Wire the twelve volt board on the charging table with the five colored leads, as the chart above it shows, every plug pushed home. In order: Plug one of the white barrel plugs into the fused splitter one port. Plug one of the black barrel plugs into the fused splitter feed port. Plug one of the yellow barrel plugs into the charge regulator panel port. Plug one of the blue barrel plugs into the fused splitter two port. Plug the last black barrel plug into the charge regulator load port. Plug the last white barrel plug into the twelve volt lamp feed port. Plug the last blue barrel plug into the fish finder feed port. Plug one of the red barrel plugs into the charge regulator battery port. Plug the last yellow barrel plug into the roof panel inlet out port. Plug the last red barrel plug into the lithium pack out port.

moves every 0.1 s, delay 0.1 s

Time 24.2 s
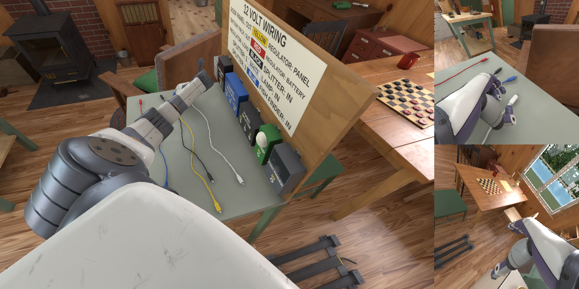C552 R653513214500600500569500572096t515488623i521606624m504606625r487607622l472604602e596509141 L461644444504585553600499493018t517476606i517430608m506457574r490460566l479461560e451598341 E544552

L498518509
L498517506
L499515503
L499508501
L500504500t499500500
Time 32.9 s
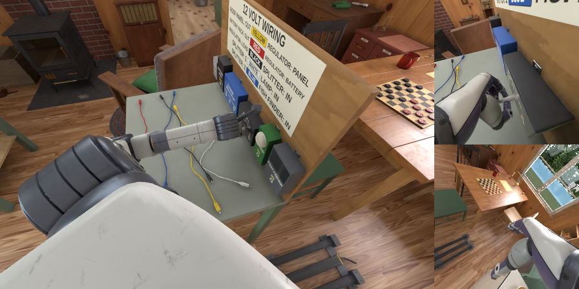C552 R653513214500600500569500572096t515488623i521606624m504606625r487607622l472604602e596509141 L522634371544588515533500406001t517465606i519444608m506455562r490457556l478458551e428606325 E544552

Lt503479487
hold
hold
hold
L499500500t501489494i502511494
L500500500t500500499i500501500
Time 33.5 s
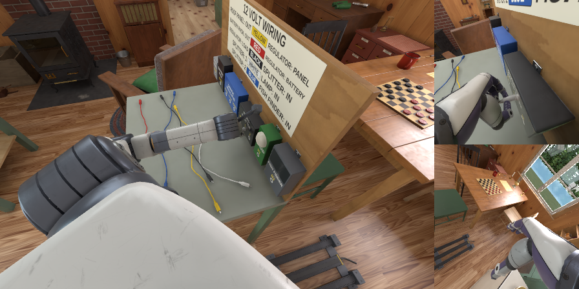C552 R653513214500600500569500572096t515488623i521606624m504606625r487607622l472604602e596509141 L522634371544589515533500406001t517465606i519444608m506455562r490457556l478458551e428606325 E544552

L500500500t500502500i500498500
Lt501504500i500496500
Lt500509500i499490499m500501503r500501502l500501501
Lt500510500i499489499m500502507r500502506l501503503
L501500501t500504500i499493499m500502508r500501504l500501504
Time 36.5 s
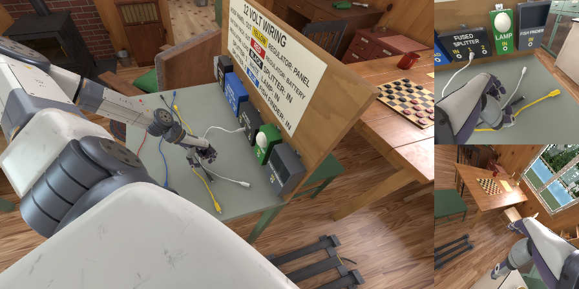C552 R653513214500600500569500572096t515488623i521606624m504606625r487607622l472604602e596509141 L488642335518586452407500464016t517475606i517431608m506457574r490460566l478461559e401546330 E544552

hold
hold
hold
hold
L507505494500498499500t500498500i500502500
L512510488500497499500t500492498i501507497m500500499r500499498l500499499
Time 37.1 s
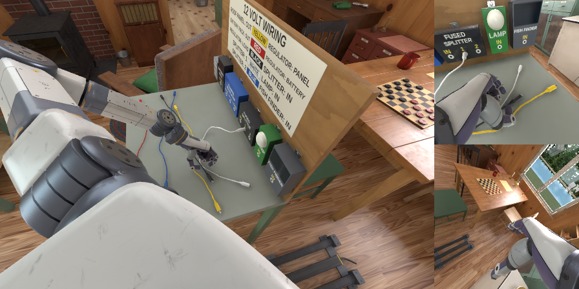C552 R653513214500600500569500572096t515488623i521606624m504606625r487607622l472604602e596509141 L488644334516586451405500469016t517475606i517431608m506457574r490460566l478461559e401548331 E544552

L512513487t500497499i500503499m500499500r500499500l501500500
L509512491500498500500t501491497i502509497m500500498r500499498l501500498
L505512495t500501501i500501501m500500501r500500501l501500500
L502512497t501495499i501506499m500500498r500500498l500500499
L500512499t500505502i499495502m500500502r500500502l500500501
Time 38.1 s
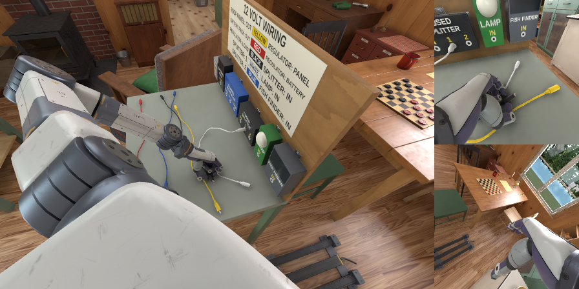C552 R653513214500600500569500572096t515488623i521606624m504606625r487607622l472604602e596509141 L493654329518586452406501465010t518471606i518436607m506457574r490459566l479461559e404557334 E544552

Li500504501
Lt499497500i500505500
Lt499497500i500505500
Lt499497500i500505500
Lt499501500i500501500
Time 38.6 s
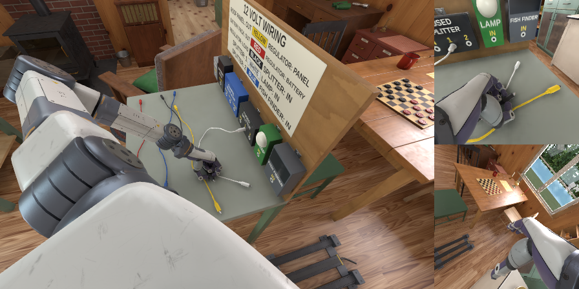C552 R653513214500600500569500572096t515488623i521606624m504606625r487607622l472604602e596509141 L493653329518586452406501465005t518468607i518440608m506457574r490460566l479461559e404557334 E544552

Lt500494496i501507496m500500498r500500498l500500499
Lt501486493i503514492m500500497r500500497l500500497
Lt502482490i504517489m500500497l501500497
L499502500m500500497r500500497
Lt502484491i504516490m500500497r500500497l501499498
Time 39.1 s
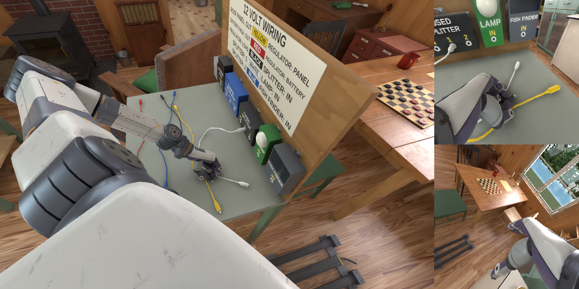C552 R653513214500600500569500572096t515488623i521606624m504606625r487607622l472604602e596509141 L493654329518586452406501465000t518465605i519443607m506457572r490460564l479461557e404557334 E544552

Lm500500497l501500498
Lt502484491i504517490m500500497r500500497l500500498
Lm500500497l500500498
hold
Lt502483491m500500497r500499497l500499498
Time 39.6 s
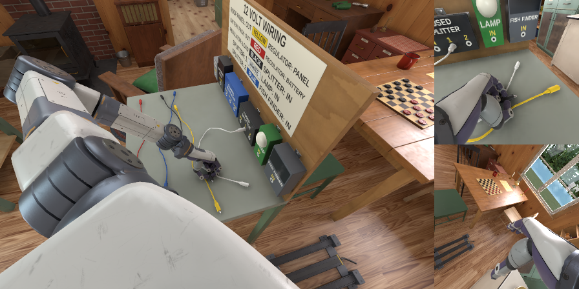C552 R654513214500600500569500572096t515488623i521606624m504606625r487607622l472604602e596509141 L493654329519586452406501465000t518464605i518443607m507457567r490460560l479460554e404557334 E544552

hold
hold
Li504518489m500499498r500499499l500499499
L500499501
L500492503
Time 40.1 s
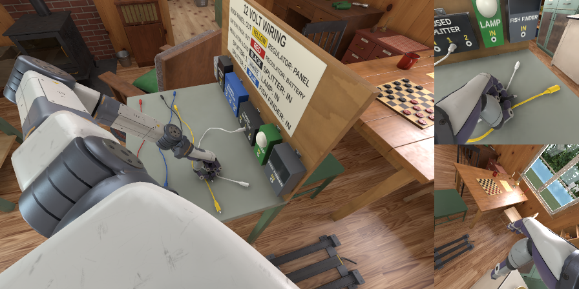C552 R653513214500600500569500572096t515488623i521606624m504606625r487607622l472604602e596509141 L493653329519586452406501465000t518464605i518443608m507456563r490458557l478459552e404557334 E544552

L500485504499496501500m500499500r499499499
L501480505499490502500t502486493i503515491m500499499l500499499
L501481506500487502500t501491495i502511494r499499498
L502485508500488502500t501492496i502509495r500499499
L501489510499489502500
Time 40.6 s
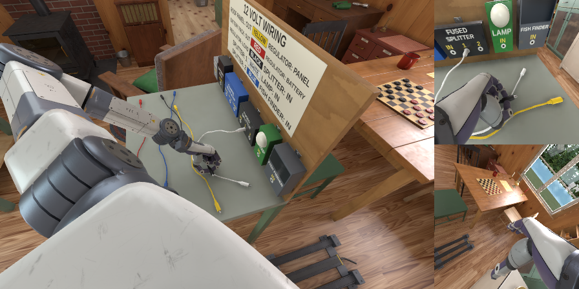C552 R653513214500600500569500572096t515488623i521606624m504606625r487607622l472604602e596509141 L494646331522586454411498455001t517465606i518443608m507455562r490457556l478458551e402550332 E544552

L501491511499489502500
Re500500500 L501491510500489502500e505482504
L501491511500489501500e512477508
L502492512499489501500e516474511
L503493514499489502500e519476513
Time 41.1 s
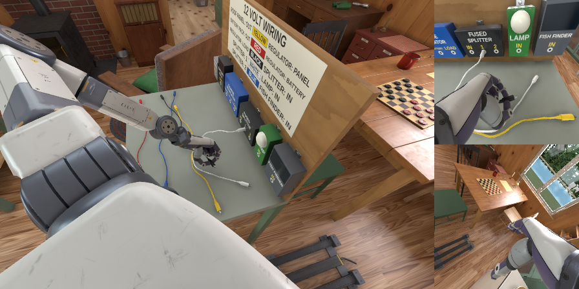C552 R653513214500600500569500572096t515488623i521606624m504606625r487607622l472604602e596509141 L494641338529586459423495436001t517465606i519443608m507455562r490457555l478458550e403542333 E544552

L504494514499490501500e520480512
L503495514499490501500e518482510
L503494517499488502500e516484508
L504491526499482503500
L505488536498476503500e526475510
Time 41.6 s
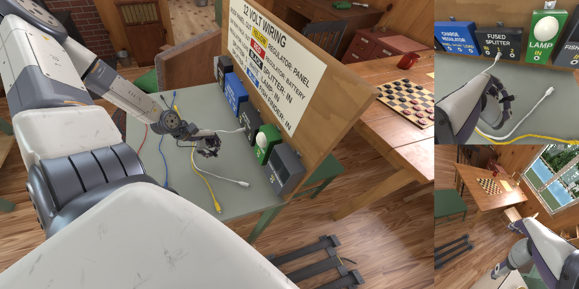C552 R654513214500600500569500572096t515488623i521606624m504606625r487607622l472604602e596509141 L496637346534587463438491422001t517465606i519443608m507455562r490457555l478458550e412532339 E544552

L506487540497473503500e527477509
L506488541497472504500t502490495i502511493m500500501e525480507
L506488541497472504500t502488494i502513492e527481507
L507489538497473503500t502490495i500511493e527484507
L509492532497474502500t502487493i498513492e526490508
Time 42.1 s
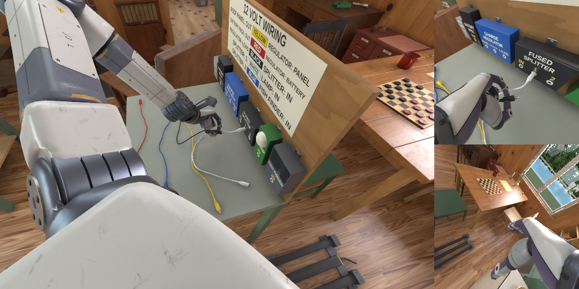C552 R654513214500600500569500572096t515488623i521606624m504606625r487607622l472604602e596508141 L499631366543587477478485404001t517465606i523443609m507455562r490457555l478458550e426520343 E544552

L510498524496477502500t503486492i502514491e524498509
L512504516497480501500t502490495i501510494m500500499e519505510
L513509510497482501500t502491496i499509495e517513511
L513511506498485501500e513516510
L511510504498488501500e509515508
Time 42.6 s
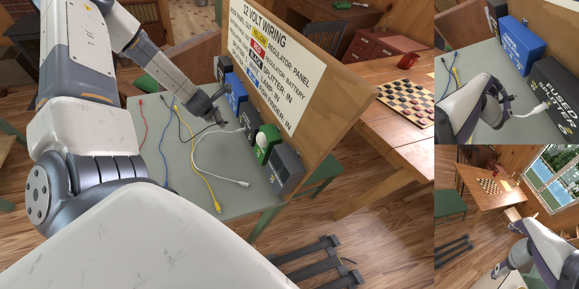C552 R653513214500600500569500572096t515488623i521606624m504606625r487607622l472604602e596509141 L506632378547588491521478405001t517465606i518443608m507455562r490457555l478458550e437520348 E544552

L506505502499493500500
L502501500
hold
L500500499500500500500
L500500500
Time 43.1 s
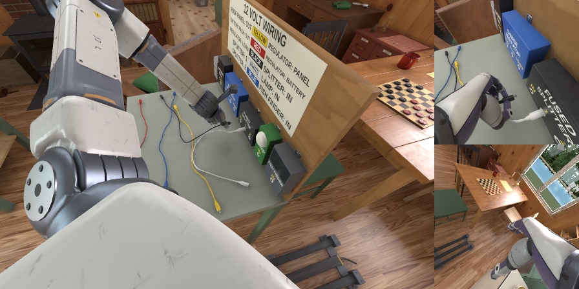C552 R654512214500600500569500572096t515488623i521606624m504606625r487607622l472604602e596508141 L508633379548588494529477407001t517465606i518443608m507455562r490457555l478458550e440524350 E544552

hold
hold
hold
L508500502e503502502
L516500505t502490495m500500501e507505504
L519500506500501501500e514504505
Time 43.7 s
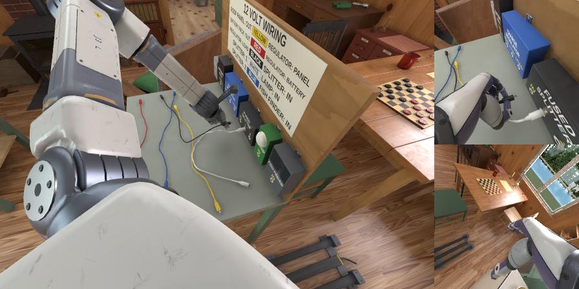C552 R654512214500600500569500572096t515488623i521606624m504606625r487607622l472604602e596508141 L510634379548588494529477407001t517465606i518443608m507455562r490457555l478458550e441525351 E544552

L517500506e517500504
L514500504
L511500502
L508499501
L507499502
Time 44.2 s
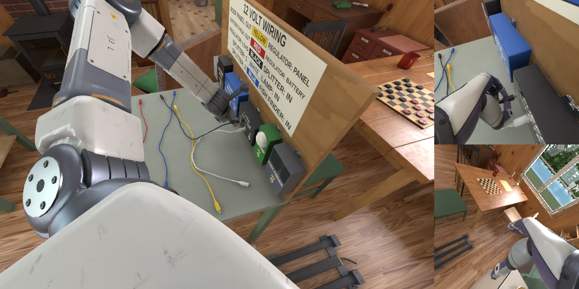C552 R654513214500600500569500572096t515488623i521606624m504606625r487607622l472604602e596508141 L517634382547588493529478407001t517465606i518443608m507455563r490457555l478458550e448525352 E544552

L506499502t502488494i502512493
Lt503486493i503514492
Lt504484492i502516490
Lt504483490i499518487
Lt506481488i503519486
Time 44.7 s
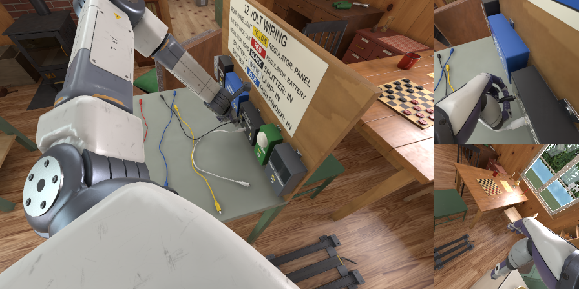C552 R654512214500600500569500572096t515488623i521606624m504606625r487607622l472604602e596508141 L519634382547588493529477407001t515465606i520443609m507455563r490457555l478458550e449525352 E544552

Lt506480487
hold
hold
L504499501
L506499501
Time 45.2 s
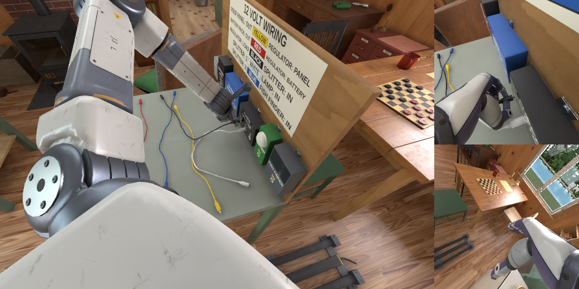C552 R654512214500600500569500572096t515488623i521606624m504606625r487607622l472604602e596508141 L519634382547588493529478407000t516464606i519443609m507455563r490457555l478458550e449525353 E544552

L508500501
L509500502
L510499503
L511498503
L511498503
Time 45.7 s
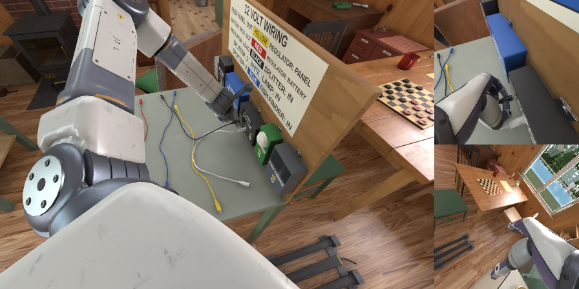C552 R654512214500600500569500572096t515488623i521606624m504606625r487607622l472604602e597509141 L520634382547588493529477407000t515464605i519443608m507455563r490457555l478458550e451525353 E544552

L511498503t505481489
hold
hold
hold
hold
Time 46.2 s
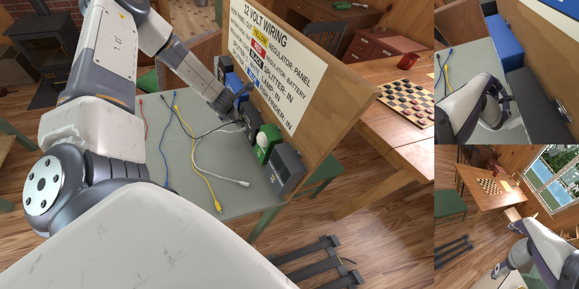C552 R654512214500600500569500572096t515488623i521606624m504606625r487607622l472604602e597509141 L521634383547588493529478407000t515464605i518443608m507455563r490457555l478458550e452525353 E544552

L503500501
L499500500
L497500499
L497500499
L497500499t504482489i504518487
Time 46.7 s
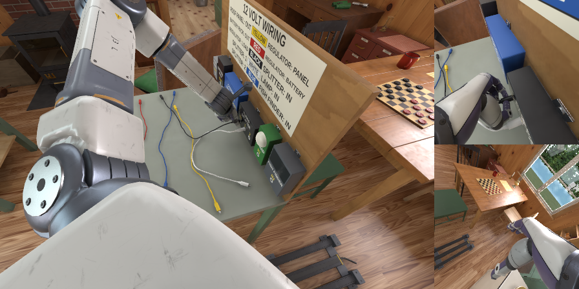C552 R653513214500600500569500572096t515488623i521606624m504606625r487607622l472604602e596508141 L520634382547588493529478407000t516465606i519443608m507455563r490457555l478458550e449525353 E544552

Lt503486492i503514491m500500499
Lt503487493
Lt502484491i503515490
Lt503482490i504517489
Lt503481488i504518487m500500501
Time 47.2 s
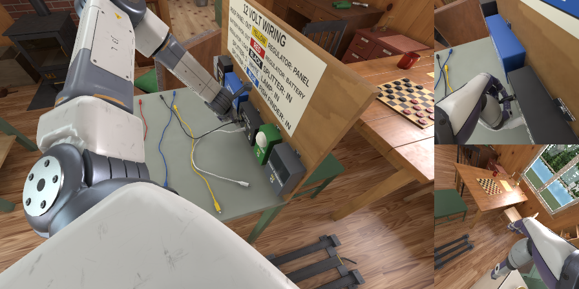C552 R653513214500600500569500572096t515488623i521606624m504606625r487607622l472604602e596508141 L519634382547588493528478407001t517465606i519443608m507455562r490457555l478458550e449525353 E544552

Lt503480488i504519486
Lt502484491i503515490
L499500500t501494497i501506497m500500499
L500500500t500501500i500499500m500500499
Lt500504501i499497500
L500500500t500506501i499495500
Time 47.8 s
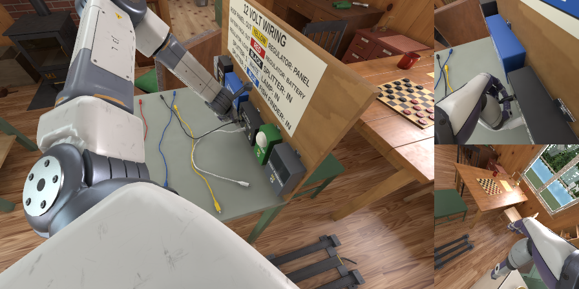C552 R653513214500600500569500572096t515488623i521606624m504606625r487607622l472604602e596508141 L520634382547588493528478407001t516465606i519443609m507455562r490457555l478458550e450525353 E544552

Lt500510500i498490499m500501505r500502504l500502503
Lt501506500i499492499m500500507r500501503l501503505
Lt501502499i500495499m500499507r500502507l501502506
Lt501498500m500500506r500501504
L499499500i500501500m500501505l500500503
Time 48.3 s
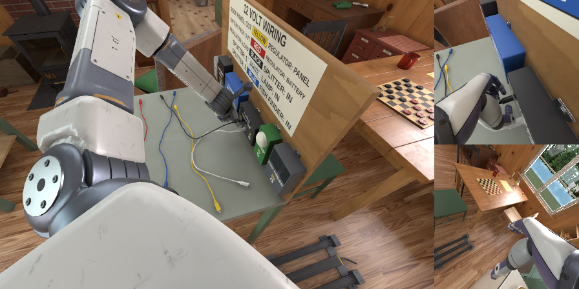C552 R653513214500600500569500572096t515488623i521606624m504606625r487607622l472604602e596508141 L520633382547588493528478407015t517475606i517433608m507455567r490458559l478460554e450525353 E544552

L495491499r500500502
L489483497m500501503r500500502l500500502e485486493
L483478495r500500502e478483490
L478479493r500500502e470487488
L472483492r500500502e456499486
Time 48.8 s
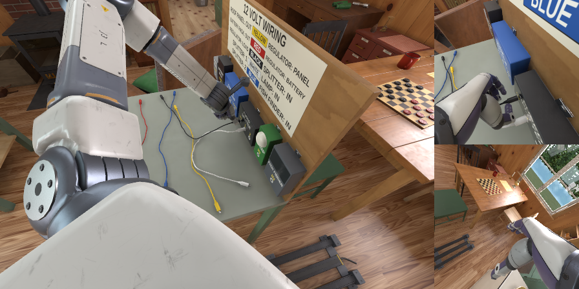C552 R653513214500600500569500572096t515488623i521606624m504606625r487607622l472604602e596509141 L515628381547588493528478407012t517472606i517433608m507457574r490459564l478460559e444521350 E544552

L466488491l501501501e448507483
L461493489e446507479
L457495487e452503475
L455497486e463492473
L455497486e476479473
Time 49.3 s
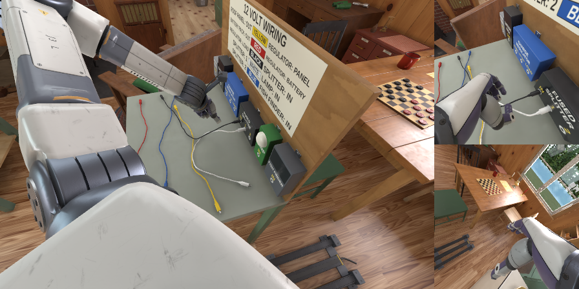C552 R654513214500600500569500572096t515488623i521606624m504606625r487607622l472604602e596509141 L497622376547588493528478407012t517472606i517433608m507457574r490460566l479461560e419522340 E544552

L453497486e484471473
L450498485e486471471
L449498485e483477469
L451498486e479485467
L459499488e482490471
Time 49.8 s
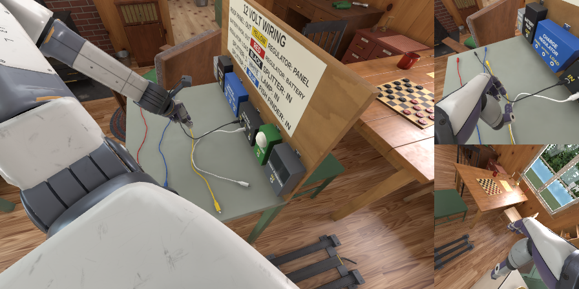C552 R654513214500600500569500572096t515488623i521606624m504606625r487607622l472604602e596509141 L474620369547588493528478407012t517472606i517433608m507457574r490460566l479461560e408510325 E544552

L469500491e487494477
L482500495e492496486
L493500498e497498494
Le500499500
hold
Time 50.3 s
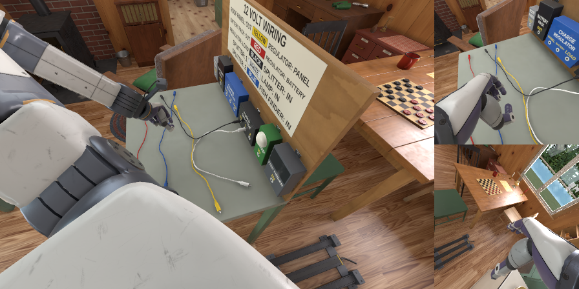C552 R654513214500600500569500572096t515488623i521606624m504606625r487607622l472604602e596509141 L458619364547588493528478407012t517472606i517433608m507457574r490460566l479461560e402507314 E544552

Lt500503500i500498500
L502501497500503500500
L505503492501508500500i500498500
L507505490502516499500
L508505491503523498500
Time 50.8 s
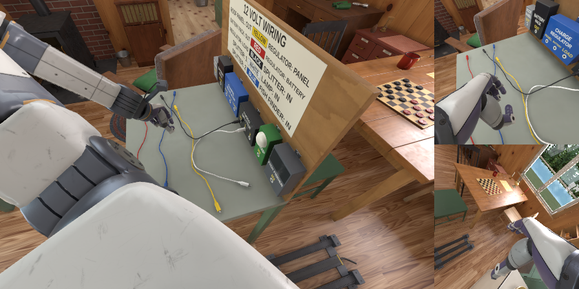C552 R653513214500600500569500572096t515488623i521606624m504606625r487607622l472604602e596509141 L459620363547588491524478405016t517475606i517432608m507457574r490460566l479461560e401508314 E544552

L509505489503527498500
L512506485503528498500
L516507479503528498500
L519509475503528497500
L521510472503528497500
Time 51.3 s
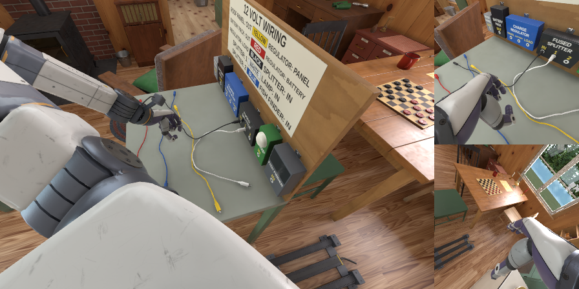C552 R654513214500600500569500572096t515488623i521606624m504606625r487607622l472604602e596509141 L464623356542587476482483403016t517475606i517431608m507457574r490460566l479461560e397514313 E544552

L523510470503528496500
L525511468502528496500
L526511466502528496500
L527512464501528497500
L529513461501528497500
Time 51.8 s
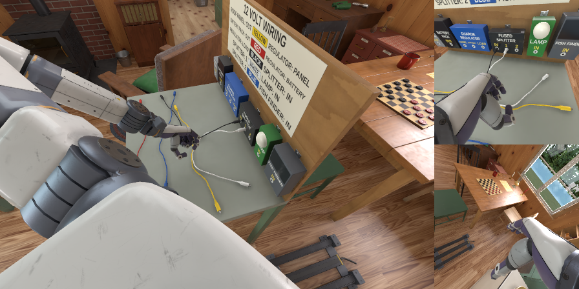C552 R654513214500600500569500572096t515488623i521606624m504606625r487607622l472604602e596509141 L477629338530587460432491428016t517475606i517431608m507457574r490460566l479461560e396524319 E544552

L530514460501526496500
L529513461500524496500e513528524
L527513463500523496500e513535521
L524515466500521497500e507541515
L518517473500518497500
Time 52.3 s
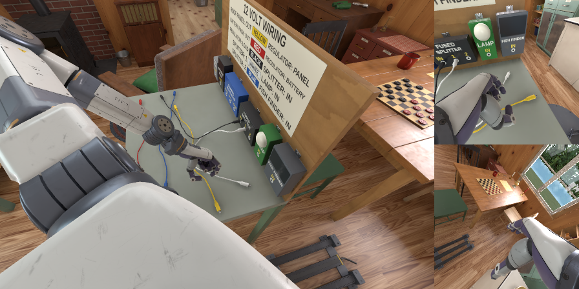C552 R653513214500600500569500572096t515488623i521606624m504606625r487607622l472604602e596509141 L492636317514586451406497467016t517475606i517431608m507457574r490460566l479461560e403537332 E544552

L509520482500515498500
L504516491500510499500
L501508496
hold
L500500500501500500500
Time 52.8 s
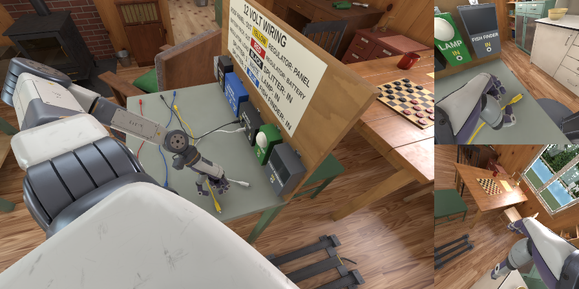C552 R653513214500600500569500572096t515488623i521606624m504606625r487607622l472604602e596509141 L497644308505585448401500489016t517475606i517431608m507457574r490460566l479461560e403557332 E544552

hold
hold
hold
L503507493
L507513486500499499500
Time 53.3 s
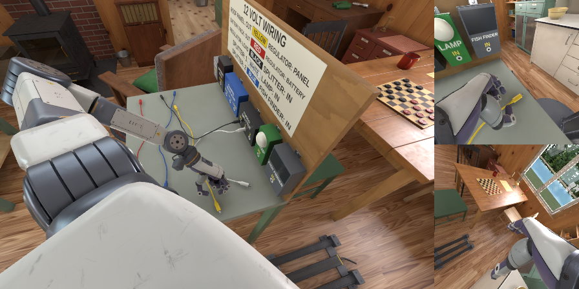C552 R653513214500600500569500572096t515488623i521606624m504606625r487607622l472604602e596509141 L496644308505586449401500489016t517475606i517431608m507457574r490460566l479461560e403557332 E544552

L507517484
L505517488
L503516493
L502514496
L501509498
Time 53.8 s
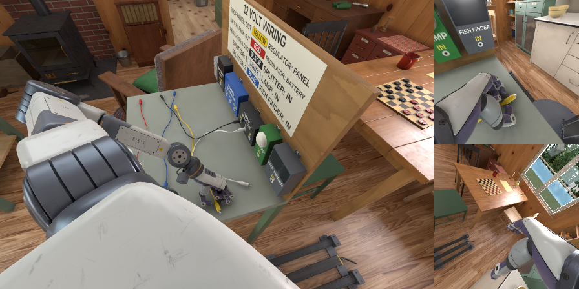C552 R653513214500600500569500572096t515488623i521606624m504606625r487607622l472604602e596509141 L499651302507586449401501488016t517475606i517431608m507457574r490460566l479461560e403569330 E544552

L500503500
hold
Lt499495501i500504501
hold
Li500505500
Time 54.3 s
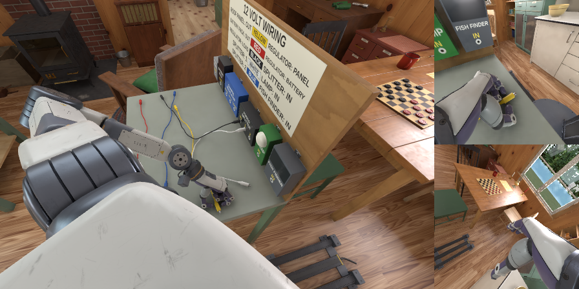C552 R654513214500600500569500572096t515488623i521606624m504606625r487607622l472604602e596509141 L500654301507586449401501488015t518475606i517432607m507457574r490460566l479461560e403571329 E544552

Lt499497500i500505500
Li500505500
Lt499498500i500505500
Lt499497500i500505500
Lt499497500i500505500
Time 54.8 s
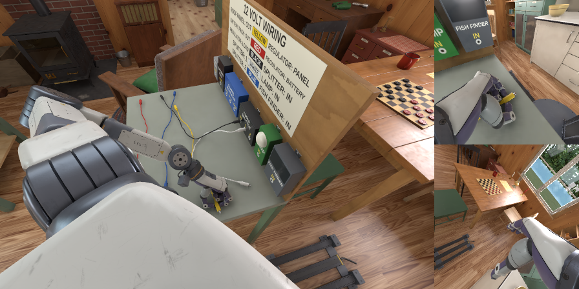C552 R653513214500600500569500572096t515488623i521606624m504606625r487607622l472604602e596509141 L500653301507586449401501488007t518470606i518439608m507457574r490460566l479461560e403571329 E544552

Lt499496500i500505500
Lt499498499i500502499
Lt500491496i502508495m500500497r500500498l500500498
Lt501485492i503514491r500500497
Lt501483491i503515490m500500497l501500497
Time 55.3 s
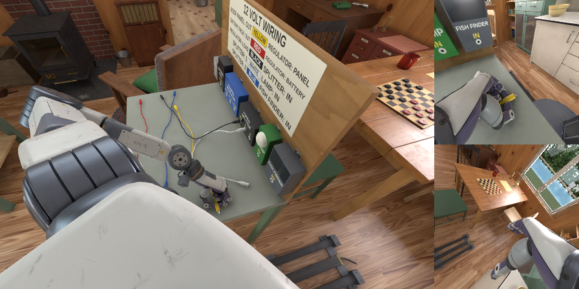C552 R654513214500600500569500572096t515488623i521606624m504606625r487607622l472604602e596509141 L500654301507586449401501488003t518468606i518443608m507457574r490460566l479461560e403571329 E544552

Lt502483492i503517490m500500497r500500497l501499497
Lm500500497r500500497
Lm500500497l500500498
Lm500500497r500500497l500500498
hold
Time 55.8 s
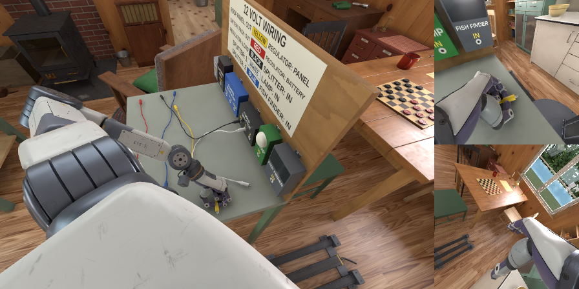C552 R654513214500600500569500572096t515488623i521606624m504606625r487607622l472604602e596509141 L500654301507586449401501488000t517466606i519444608m507456568r490460561l479461555e403571329 E544552

Lt503483491m500500497r500499497l500499498
hold
Lm500500497r500499498l500499498
hold
L499495502
L499488505500498501500m500499499r499499499l500499499
L499479507500494500500t503485492i503515490
